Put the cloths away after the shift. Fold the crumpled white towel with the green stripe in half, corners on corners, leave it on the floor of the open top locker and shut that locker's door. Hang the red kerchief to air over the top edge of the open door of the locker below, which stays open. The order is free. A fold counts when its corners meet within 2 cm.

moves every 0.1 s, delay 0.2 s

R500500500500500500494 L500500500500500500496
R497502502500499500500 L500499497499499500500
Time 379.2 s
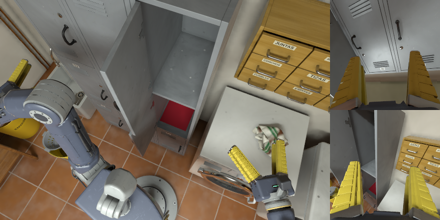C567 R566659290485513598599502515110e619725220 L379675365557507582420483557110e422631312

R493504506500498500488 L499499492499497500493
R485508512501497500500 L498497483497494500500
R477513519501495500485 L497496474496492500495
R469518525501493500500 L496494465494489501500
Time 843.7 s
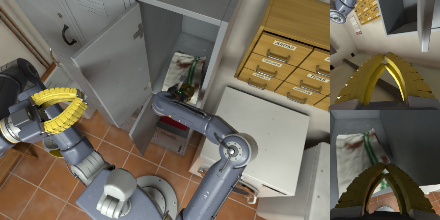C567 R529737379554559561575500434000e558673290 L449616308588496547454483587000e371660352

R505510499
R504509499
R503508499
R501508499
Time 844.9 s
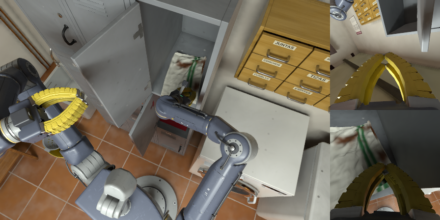C567 R532745379554559560574500433000e560677292 L449616308588496547454483587000e371660352

hold
R500501500
hold
R499501499
R499501497
R498500496
R498500496
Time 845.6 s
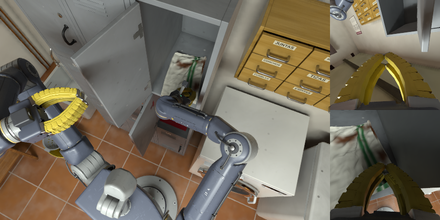C567 R531746378554559560574500433000e560677292 L449616308588496547454483587000e371660352

R498500496
R498500497
R499500498
hold
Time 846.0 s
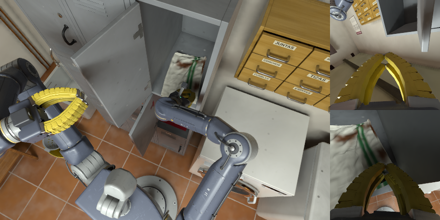C567 R531746377554559560574500433000e560676292 L449616308588496547454483587000e371660352

hold
R500500500
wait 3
R500501500
hold
R499501499
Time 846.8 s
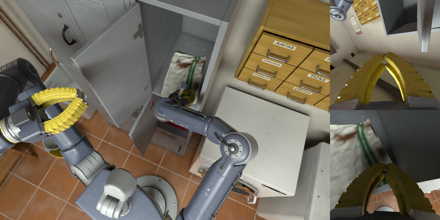C567 R530746376554559560574500433000e560676292 L449616308588496547454483587000e371660352

R499501498
R498500497
R499500497
R499500497
